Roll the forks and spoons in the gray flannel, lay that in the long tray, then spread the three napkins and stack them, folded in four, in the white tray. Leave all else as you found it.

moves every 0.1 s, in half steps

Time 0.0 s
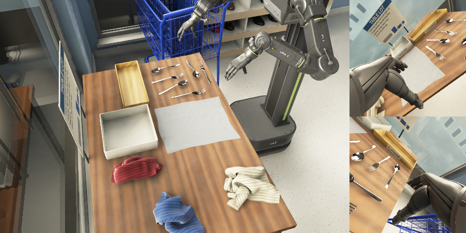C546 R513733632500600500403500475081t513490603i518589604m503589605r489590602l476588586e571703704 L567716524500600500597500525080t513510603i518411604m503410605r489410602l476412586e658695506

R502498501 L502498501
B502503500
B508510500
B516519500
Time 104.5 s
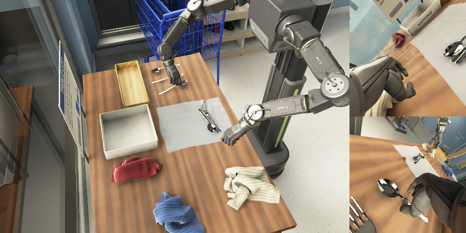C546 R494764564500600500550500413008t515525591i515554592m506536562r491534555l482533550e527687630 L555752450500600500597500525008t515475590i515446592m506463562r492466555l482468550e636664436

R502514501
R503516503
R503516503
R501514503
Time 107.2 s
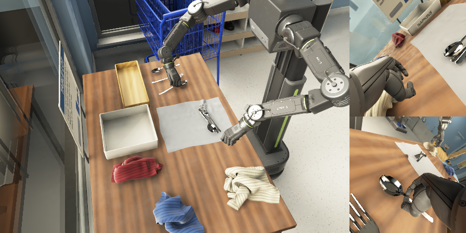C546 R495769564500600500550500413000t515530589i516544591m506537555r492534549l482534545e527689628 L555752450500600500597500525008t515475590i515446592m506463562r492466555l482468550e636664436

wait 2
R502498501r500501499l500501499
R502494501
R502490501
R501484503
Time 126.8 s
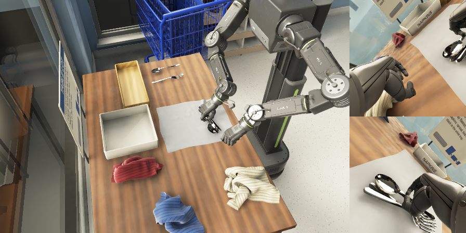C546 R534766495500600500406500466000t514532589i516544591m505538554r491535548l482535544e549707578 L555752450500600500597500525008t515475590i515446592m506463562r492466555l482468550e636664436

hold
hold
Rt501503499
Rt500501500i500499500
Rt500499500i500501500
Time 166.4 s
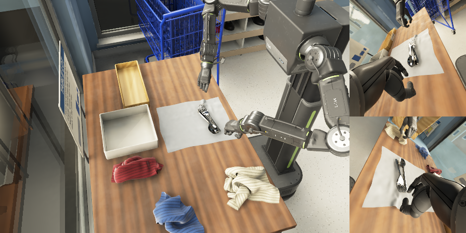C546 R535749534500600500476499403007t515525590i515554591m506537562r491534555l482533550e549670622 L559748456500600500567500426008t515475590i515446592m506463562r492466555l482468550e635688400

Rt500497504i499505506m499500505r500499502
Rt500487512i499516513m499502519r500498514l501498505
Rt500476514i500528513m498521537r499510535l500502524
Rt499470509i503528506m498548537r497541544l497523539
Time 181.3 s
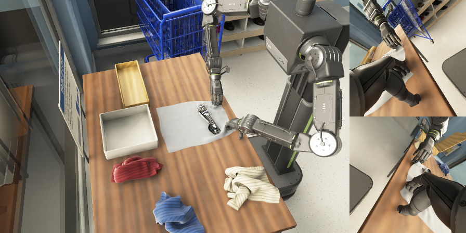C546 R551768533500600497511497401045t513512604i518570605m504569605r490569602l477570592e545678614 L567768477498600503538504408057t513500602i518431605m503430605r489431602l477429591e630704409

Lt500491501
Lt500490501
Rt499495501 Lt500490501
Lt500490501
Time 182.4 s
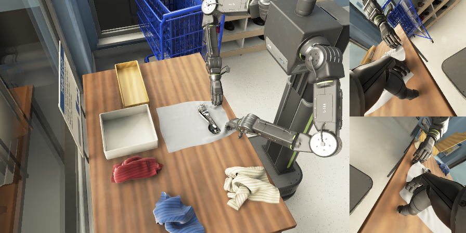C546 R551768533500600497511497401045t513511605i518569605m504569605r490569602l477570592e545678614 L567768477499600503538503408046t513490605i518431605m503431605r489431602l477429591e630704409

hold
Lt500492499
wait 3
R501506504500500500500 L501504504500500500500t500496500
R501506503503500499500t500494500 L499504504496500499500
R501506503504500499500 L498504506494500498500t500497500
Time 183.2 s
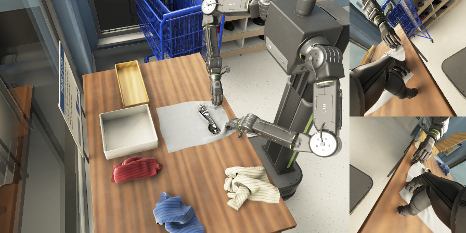C546 R551768533500600498511498401046t513510605i518569605m504569605r490569602l477570592e545678614 L567768477499600502538502408043t512487604i518431605m503431605r489431602l477429591e630704410

R502506501506500500500 L498504506494500498500t500498500
L499504504
Lt500500501
Rt500503500 Lt500503500
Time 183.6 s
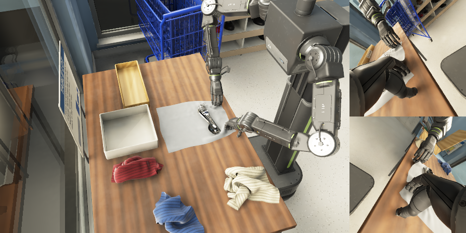C546 R551768533500600500511500401052t512504605i518569605m504569605r490569602l477570592e545678613 L567768477500600500538500408040t513486605i518433605m503432605r489431602l477429591e629705410

Rt500505500i500499500m499500501 Lt500504500i500498500
Lt500505500
Lt500504500
Rt500504500i500495500m500495500r500495500l500496500 Lt500495500i500505500m500504500r500505500l500506500
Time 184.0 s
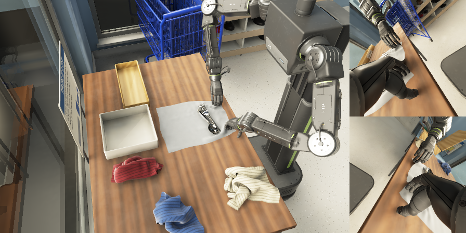C546 R551768533500600500511500401047t512509605i518569605m503569605r490569602l477570592e545678613 L567768477500600500538500408044t513490605i518432605m503432605r489431602l477429591e629705410

R500506500502500501500t500504500 L501504503t500495500
R501506498t500504500i500495500m500495500r500495500 L499504504m500504500r500505500l500506500
R501506496t500505500i500495500m500495500r500495500l500497500 L499504504t500495500i500505500m500504500r500505500l500506500
R501506496i500495500m500496500l500497500 L498504506m500504500r500505500l500506500
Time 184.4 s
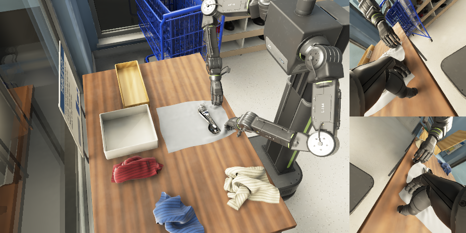C546 R551768532500600500511500401039t512511605i518564605m503563605r490562602l477565592e545678613 L567768478500600500538500408036t513486605i518437605m503437605r489438602l477438591e629705410

R501506496i500495500m500496500r500496500l500496500 L498504506t500495500i500505501m500504501r500504500l500506500
R501506496t500505500i500495500m500496500r500496500l500497500 L500504506t500495499i500504500m500504500r500504500l500505500
Rt500505500i500495500m500496500r500496500l500496500 Lt500495500i500505500m500504500r500504500l500505500
Rt500506499i500495500m500496500r500496500l500496500 L501506503t500495500i500506500m500505500r500504500l500505500
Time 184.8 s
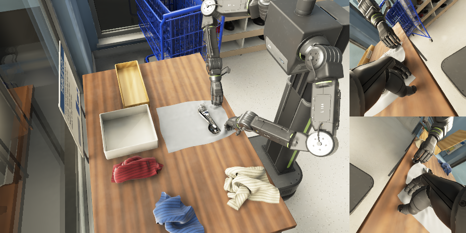C546 R551768531500600500511500401033t513514605i518560605m503558605r490558602l477561592e544679612 L566768479500600500538500408026t513480604i518442605m503442605r489443602l477444591e628706411

R502506501t500506499i500495500m500496500r500496500l500496500 Lr500504500l500504500
Rt500506500i500495500m500496500r500496500l500495500 Lt500495500i500506500m500505500r500504500l500504500
Rt500505500i500495500m500496500r500496500l500495500 Lt500495500i500506500m500505500r500504500l500504500
Rt500504500i500495500m500496500r500496500l500494500 Lt500495500i500507500m500505500r500504500l500504500
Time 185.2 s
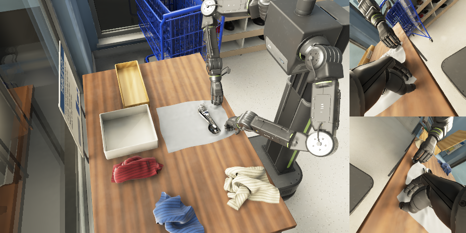C546 R551768531500600500511500401022t513520604i518556605m503553605r490553602l477555592e544679612 L566768479500600500538500408015t513475605i518447606m504448605r489448602l477450591e628706411

Rt500505500i500495500m500496500r500496500l500494500 Lt500495500i500507500m500505500r500504500l500504500
Rt500505500i500494500m500495500r500496500l500494500 Lt500495500i500507499m500505500r500504500l500504500
Rt500505500i500494500m500495500r500496500l500494500 Lt500495500i500508499m500505500r500504500l500504500
Rt500505500i500494500m500495500r500496500l500494500 Lt500495500i500507500m500505500r500505500l500505500
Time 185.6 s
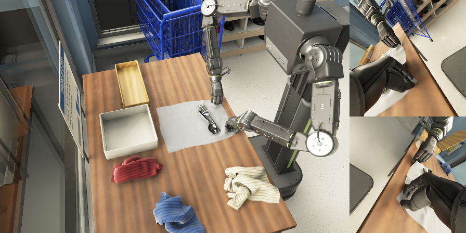C546 R551768531500600500511500401012t513525604i518552606m503548605r490548602l476548592e544679612 L566768479500600500538500408004t513470605i518454605m504454605r489452602l476454591e628706411

Rt500505500i500493500m500495500r500496500l500494500 Lt500494500i500505500m500505500r500505500l501505500
Rt500505500i500493499m500495500r500496500l501494500 Lt500494500i500505499m500505500r500505500l501505500
Rt500505500i500492499m500495500r500496500l501495499 L500506500t500492499i500505498m500506499r500505500
Rt500506500i500497499m500495500r500496500 Lt500491499m500505500r500505500
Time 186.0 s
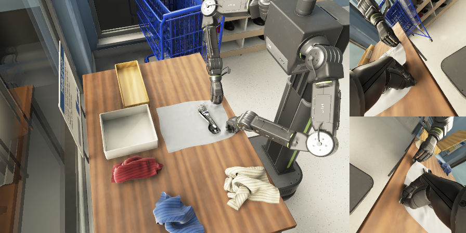C546 R551768531500600500511500401003t513529605i518547606m503542606r490543602l477540592e544679612 L567768479500600499538499408000t513468606i518459605m503460605r489459602l477460592e628706411

Ri500498499m500495500r500495500 Lt500492497m500501499
Rt500508498i499493498m500498499 Lt500489496i499504499m500500499
Rt501512496i499492498m500497498 Lt501483494i498508497m500503498
Rt501513495i499491497
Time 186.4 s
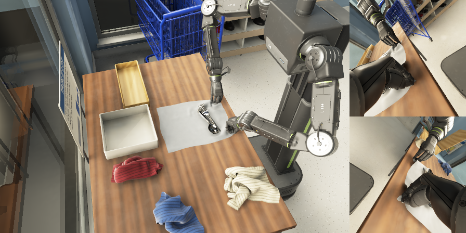C546 R551768531500600500511501401000t513533605i517541605m503540605r490539602l477540591e544679612 L566768479500600499538499408000t512465605i517459605m503461605r489461602l477460592e628706411

hold
Ri500495498m501497499
hold
Rt501515494i500493497m501495498 L500504500t502480493i500511495m501504498
R502502501t502521490i499489495m501494497 L500502500t503474489i499515493m501505497
R501500503t502522490 L500500500
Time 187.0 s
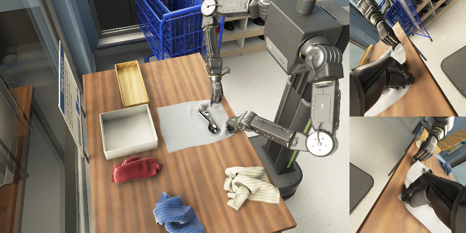C546 R551768531500600500511501401000t513535604i517540605m504540605r490539602l477540591e544679612 L566768479500600499538499408000t512461604i520461605m503461605r489461602l477460592e628706411

R501494503 L500494500i496512494
R501490503 L501488498t504479490m501506497
R502486501 L501484498
R500484500 L501482498i498513494
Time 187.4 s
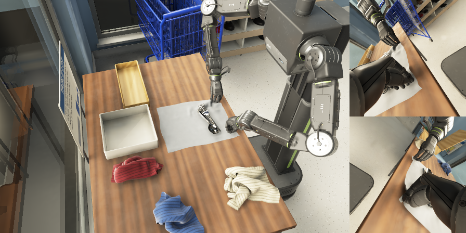C546 R551767531500600500511500401000t512535604i515541605m504540605r490539602l477540591e544678613 L566767479500600499538499408000t511458604i518460605m502460605r489461602l477460592e628705411

R500482500 L501482498m502507497
R499482502 L501484498
R499484502 L501484498t502505501i499498501m501498500r500497500l500496500
R500486500 L501486498
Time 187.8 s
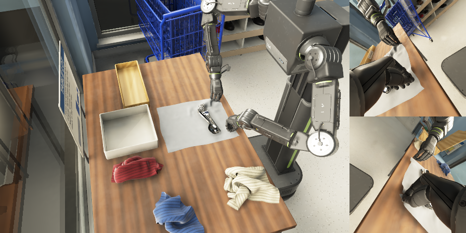C546 R551764532500600500511501401000t513535604i515541605m504540605r490539602l477540591e544676614 L566764478500600499538499408000t511459604i518460605m502460605r489461602l477460591e628704410

R500490500 L500488500m501498500
L500492500t502500500i500502500m501500500
R502496501 Lt503495498i499505498m501502499
Lt502496498i499504498m500501499
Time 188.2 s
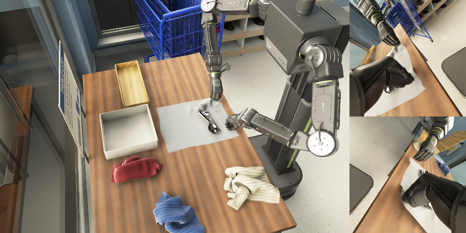C546 R550763532500600501511501401000t513535604i515541605m504540605r490539602l477540591e544675614 L566763478500600499538500408000t511459603i518460605m503459605r489458602l477456592e628704409

Lt502501501i499500500m500500499
Lt502499500i500501500m500501500
Lt503497499i500502499m501501499
Lt503498499i500502499
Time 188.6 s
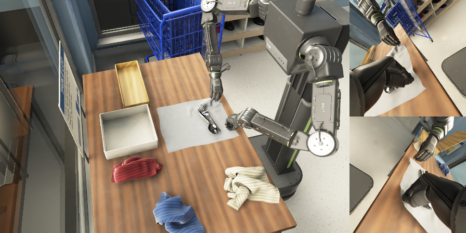C546 R551763532500600501511501401000t513535604i515541605m504540605r490539602l477540591e544675614 L566763478500600499538500408000t511459603i518459605m503458605r489458602l477456592e628704409

Lt503497499i499503499m501502499
Lt503489495i499507497m500504498
hold
Lt503493497i499505498m500503498
Lt503492497i499505498m501504499
Lt503491496m501504498
Lt503493497
Lt502495498i499504498m500503498
Lt502494498
Lt503491496i499505497m501504498
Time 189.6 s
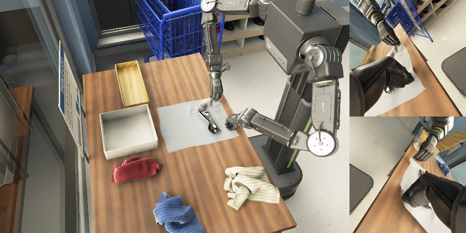C546 R551763532500600501511501401000t513535604i515541605m504540605r490539602l477540591e544675614 L566763478500600499538500408000t511458603i518460605m503458605r489458602l477456592e628704409

Lt503490496i499506498
Lt503489495i499507497
Lt503489495i498507497
Lt501503501i499500500m500501500
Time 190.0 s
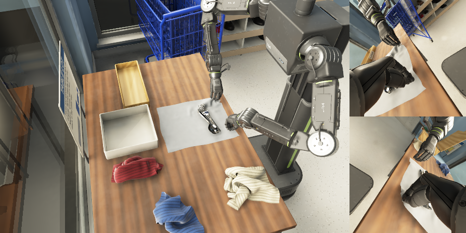C546 R551763532500600501511501401000t513535604i515541605m504540605r490539602l477540591e544675614 L566763478500600499538500408000t511458603i518460605m504458605r489458602l477456592e628704409

Lt503490496i498506498m500505498
Lt503491496m500505498
Lt502495498i499504498m500503498
Lt502499499i499502499m500502499
Lt503496499i499503499m501503499
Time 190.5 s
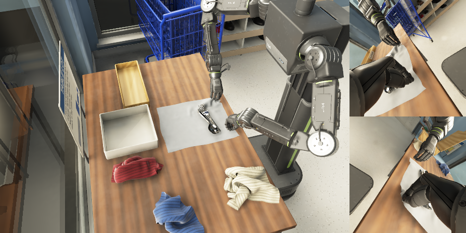C546 R551763532500600501511501401000t512535604i515541605m504540605r490539602l477540591e544675614 L566763478500600499538500408000t511458603i518460605m503458605r489458602l477456592e628704409

Lt503490496i499506498m501504498
hold
Lt503498499i500502499m500502499
Lt503499499
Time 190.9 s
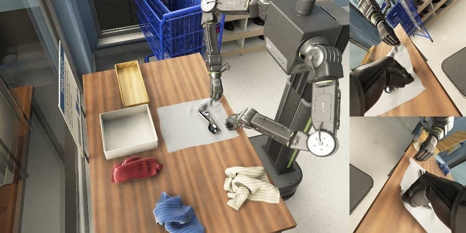C546 R551763532500600501511501401000t512535604i515541605m504540605r490539602l477540591e544675614 L566763478500600499538500408000t511459603i518460605m503458605r489458602l477456592e628704409

hold
Lt503497499
Lt503494498i499503499m501503499
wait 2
Lt503494498
hold
Lt503496498i500502499m500502498r500498500l499499500
L501500503t502507501i501490502m500492500r500491501l498492502
L501502503t502523502i501477502m499478502r500483501l499481501
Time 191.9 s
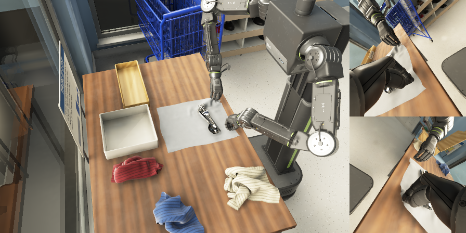C546 R551763532500600501511501401000t512535604i515541605m504540605r490539602l477540591e544675614 L566763478500600499538500408000t511459602i518460605m503457605r489456602l476454592e628704409

L500506506502500501500t503526503i502474501m499477501r500476500l500479500
L498508506t502525501i500481499m501486499r501482499
L498508508504500501500i499489498m501492498r501491499l501491499
L498508508r500497500l501495499
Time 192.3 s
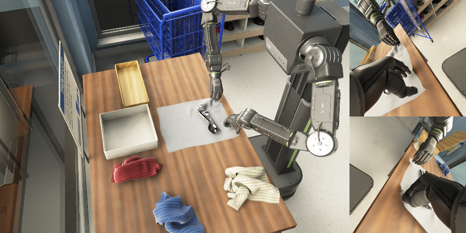C546 R551763532500600501511501401000t512535604i515541605m504540605r490539602l477540591e544675614 L565764479500600500538501408039t513487605i518435606m503435605r490433602l476433592e627705410

L500510506
L501514504r500499500
L501516503
L501516503
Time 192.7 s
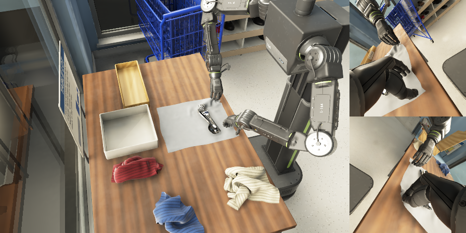C546 R551763532500600501511501401000t512535604i515541605m504540605r490539602l477540591e544675614 L565766480499600501538501408044t513489604i518432605m503432605r490432602l477430591e627706411

L502514501
L500514500
L500510500
L502506501
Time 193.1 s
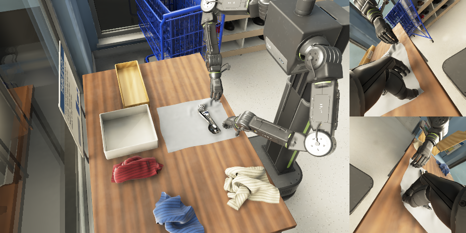C546 R551763532500600500511501401000t512535604i515541605m504540605r490539602l477540591e544675614 L565768480499600501538501408044t513489604i518432605m503432605r490432602l477430591e627707412

hold
hold
Lt500495500i500505500m500504500r500504500l500506500
Lm500505500r500505500
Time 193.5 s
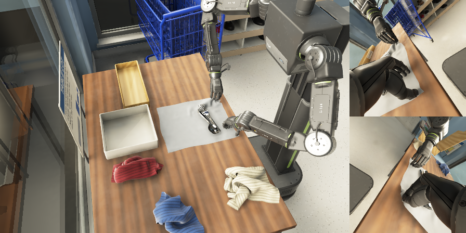C546 R551763532500600500511500401000t512535604i515541605m504540605r490539602l477540591e544675614 L565768480499600501538501408042t513489604i518434605m503434605r490434602l477433592e627707412

Li500505500r500505500l500506500
L502506501i500505500m500505500r500505500l500506500
Lt500495500i500505500m500505500r500505500l500506500
Lr500505500l500505500
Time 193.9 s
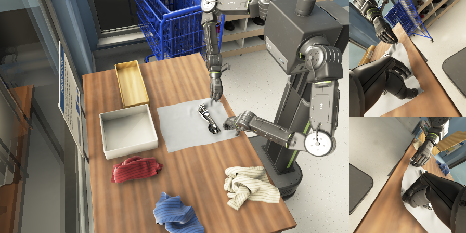C546 R551763532500600500511500401000t512535604i515541605m504541605r490539602l477540591e544675614 L565768480499600501538501408035t513488604i518439605m503440605r490440602l477441591e627707412

Lt500500501i500505500m500505500r500505500l500505500
Lm500505500r500505500l500505500
Li500505500m500505500r500505500l500505500
Li500505500m500505500r500505500l501505500
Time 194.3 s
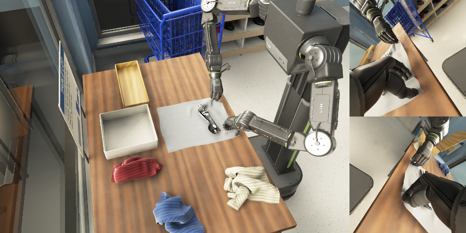C546 R551763532500600500511500401000t512535604i515541605m504541605r490539602l477540591e544675614 L565768480500600501538501408030t513488605i518444605m503446605r490446602l476447592e627707412

Li500505500m500505500r500505500l501505500
Li500505500m500505500r500505500l500505500
Li500505500m500505500r500505500l500505500
Li500506500m500505500r500506500l500505500
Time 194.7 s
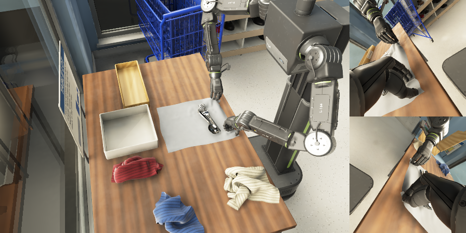C546 R551763532500600500511500401000t512535604i515541605m504541605r490539602l477540591e544675614 L565768480499600501538501408025t513488605i518450606m503452605r490452603l477453592e627707412

Li500506500m500505500r500506500l500505500
Li500506500m500506500r500506500l500505500
Rm500493496 Li500507499m500506499r500506500l500505500
Li500507498m500506499r500505499
